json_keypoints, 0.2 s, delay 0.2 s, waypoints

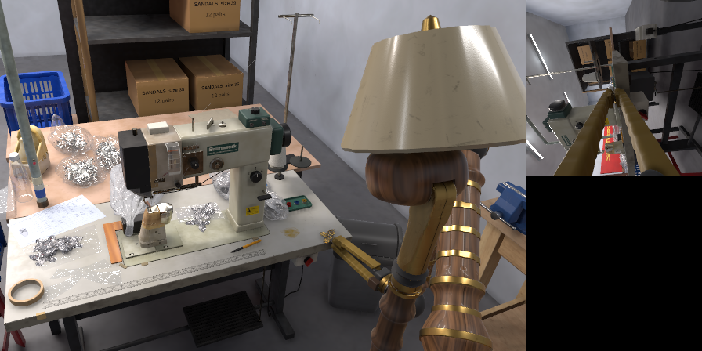R 739 354 7, 54 84 1, 0 1 -100, 2. Camera -536 227 1061, 80 27 -53, 36 -93 7
{"arm": {"points": [673.7, 253.5, 6.0, 738.8, 354.3, 17.4, 738.8, 354.4, -4.2]}}

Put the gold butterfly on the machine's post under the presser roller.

{"arm": {"points": [646.6, 284.2, 51.2, 694.2, 394.4, 61.1, 694.0, 394.5, 41.1]}}
